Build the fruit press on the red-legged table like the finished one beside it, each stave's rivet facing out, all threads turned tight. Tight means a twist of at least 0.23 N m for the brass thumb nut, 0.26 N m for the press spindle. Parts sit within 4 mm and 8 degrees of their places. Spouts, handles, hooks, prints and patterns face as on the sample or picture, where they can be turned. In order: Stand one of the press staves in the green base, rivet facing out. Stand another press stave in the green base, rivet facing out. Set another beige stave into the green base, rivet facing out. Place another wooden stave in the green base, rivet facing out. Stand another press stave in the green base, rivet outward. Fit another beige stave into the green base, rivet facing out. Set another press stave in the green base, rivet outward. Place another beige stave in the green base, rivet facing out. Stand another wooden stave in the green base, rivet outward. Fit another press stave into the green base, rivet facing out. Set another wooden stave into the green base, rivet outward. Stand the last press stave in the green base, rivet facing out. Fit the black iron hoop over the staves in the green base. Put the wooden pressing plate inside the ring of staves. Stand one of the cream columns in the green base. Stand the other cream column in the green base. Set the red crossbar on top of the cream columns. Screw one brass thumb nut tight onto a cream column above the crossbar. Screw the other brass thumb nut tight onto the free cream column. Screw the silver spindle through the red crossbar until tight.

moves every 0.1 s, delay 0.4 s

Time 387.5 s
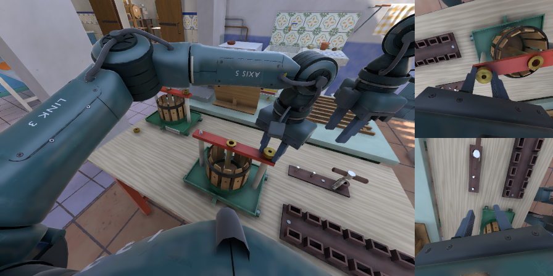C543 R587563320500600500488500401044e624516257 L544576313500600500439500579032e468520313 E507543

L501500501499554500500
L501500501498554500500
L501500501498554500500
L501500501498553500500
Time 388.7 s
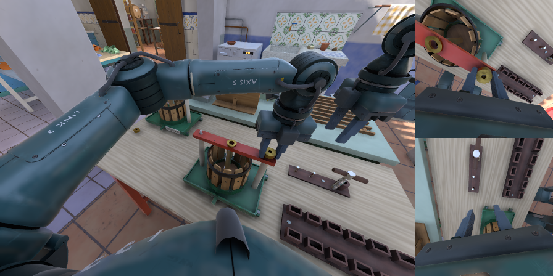C543 R587563320501600500488500401044e624516257 L544576313500600501599500487030e469528315 E507543

L501500500499532500500
hold
L500501500500502501500
L500501500500497501500
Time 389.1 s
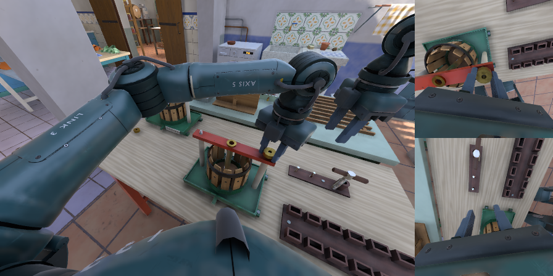C543 R587563320501600500488500401044e624516257 L543576313500600501552500415030e468530315 E507543

L501500500500478500500
L500500500501458500500
L500500500501448500500
L500500500501447500500
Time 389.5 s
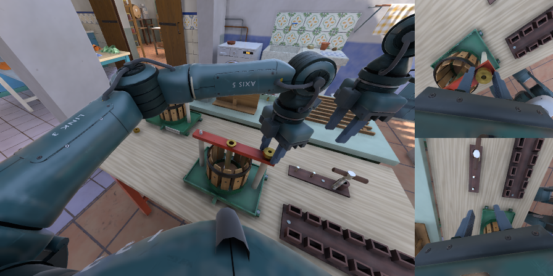C543 R587563320500600500488500401044e624516257 L543576313500600500526500403040e469530315 E507543

L500500500500446500500
L500500500500446500500e499493499
L500500500501446500500
L500500500501447500500
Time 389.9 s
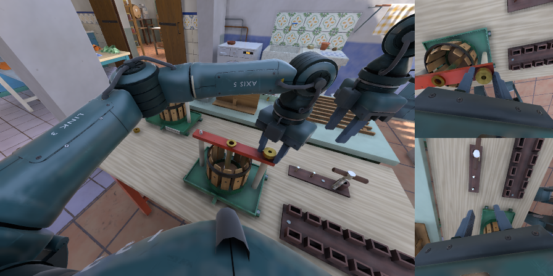C543 R587563320500600500488500401044e624516257 L544576313500600500569501428040e469529315 E507543

L500500500501447500500
L500500501501446500500
L500500500501446500500
L500500499501447500500
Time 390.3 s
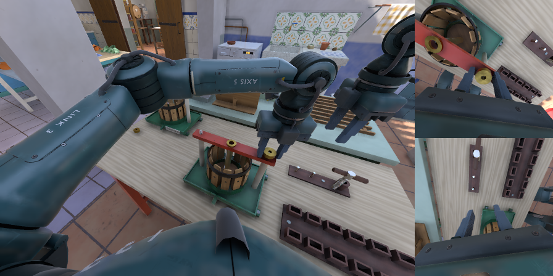C543 R587563320500600500488500401044e624516257 L544576313500600500600500498040e469527314 E507543

L500500500501447500500
L500500500501446500500
L500500500500446499500
L500500500501447499500
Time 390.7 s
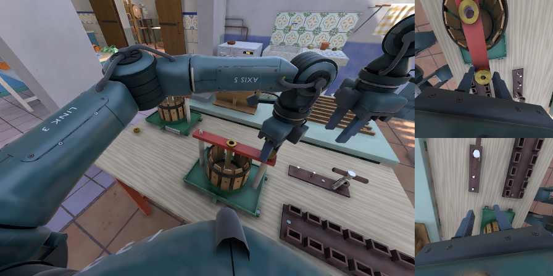C543 R587563320500600500488500401044e624516257 L544576313499600500572500570040e469525314 E507543

L500500500501446500500
L500500500501446500500e501489497
L500500500500446500500
L500500500500447500500
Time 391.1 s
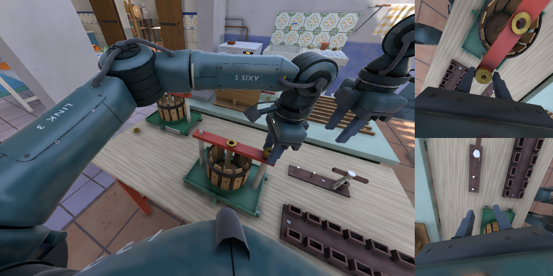C543 R587563320500600500488500401044e624516257 L544576313500600500502500600040e468523313 E507543

L500500500501447500500
L500499500501446500500
L500499500500446500500
L500500500500447500500
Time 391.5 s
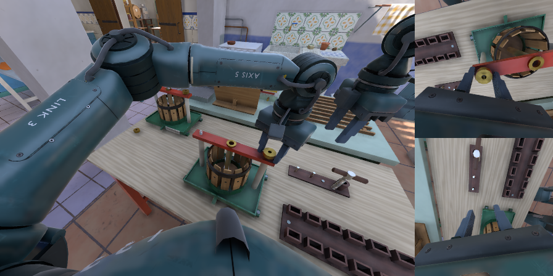C543 R587564320500600500488500401044e624516257 L544577313500600500431500572040e468519312 E507543

L500500500501447500500
L500500500501446501500
L500500500500446501500
L500500500500450500500e503487493
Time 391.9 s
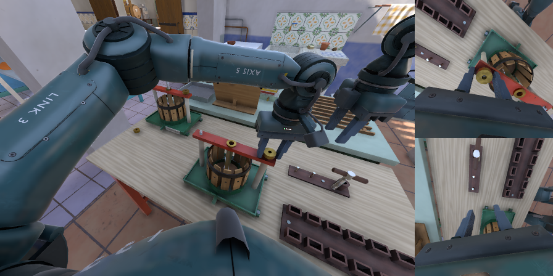C543 R587564320500600500488500401044e624516257 L544576313500600500400500502040e469515311 E507543

L500500500501468500500
hold
hold
hold
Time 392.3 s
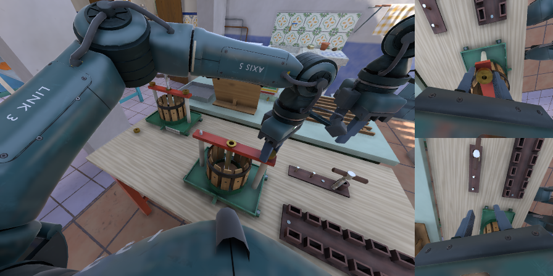C543 R587564320500600500488500401044e624516257 L544576313500600500428500431040e470511309 E507543

L500500500500500500460
hold
hold
hold
